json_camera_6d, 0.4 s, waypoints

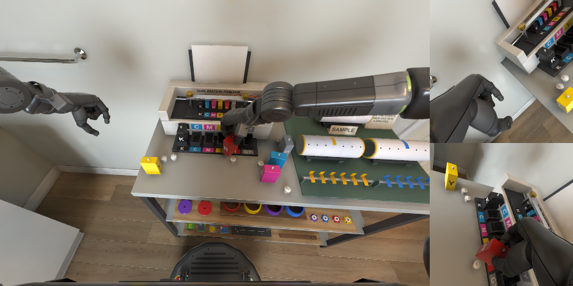R 55 -14 577, 1 63 77, -73 -53 44, 12, tips 15 27 124, 15 65 125, 7 45 63, -10 43 56, -22 42 51. L -341 -52 515, 1 62 78, -27 76 -60, 21, tips 15 -22 124, 15 -72 126, 7 -44 74, -10 -40 66, -21 -39 59. Base. Head 0 50. Camera 563, 0 -62 -78
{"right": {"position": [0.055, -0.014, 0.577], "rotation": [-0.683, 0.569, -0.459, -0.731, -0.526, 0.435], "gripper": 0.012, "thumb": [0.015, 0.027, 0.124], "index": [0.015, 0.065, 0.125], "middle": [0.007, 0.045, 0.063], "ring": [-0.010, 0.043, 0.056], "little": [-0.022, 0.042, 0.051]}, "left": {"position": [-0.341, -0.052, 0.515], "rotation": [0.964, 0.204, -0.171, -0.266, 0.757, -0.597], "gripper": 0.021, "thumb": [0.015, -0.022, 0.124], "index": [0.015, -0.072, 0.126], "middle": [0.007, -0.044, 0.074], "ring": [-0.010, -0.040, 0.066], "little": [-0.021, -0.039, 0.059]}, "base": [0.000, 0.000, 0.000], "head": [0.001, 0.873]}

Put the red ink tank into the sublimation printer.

{"right": {"position": [0.069, -0.049, 0.601], "rotation": [-0.361, 0.728, -0.583, -0.933, -0.278, 0.229], "gripper": 0.000, "thumb": [0.016, 0.045, 0.120], "index": [0.018, 0.048, 0.120], "middle": [0.007, 0.044, 0.063], "ring": [-0.010, 0.043, 0.056], "little": [-0.022, 0.042, 0.051]}, "left": {"position": [-0.341, -0.052, 0.515], "rotation": [0.964, 0.204, -0.170, -0.266, 0.757, -0.597], "gripper": 0.021, "thumb": [0.016, -0.022, 0.125], "index": [0.015, -0.071, 0.126], "middle": [0.007, -0.044, 0.074], "ring": [-0.010, -0.041, 0.065], "little": [-0.022, -0.039, 0.060]}, "base": [0.000, 0.000, 0.000], "head": [0.001, 0.872]}
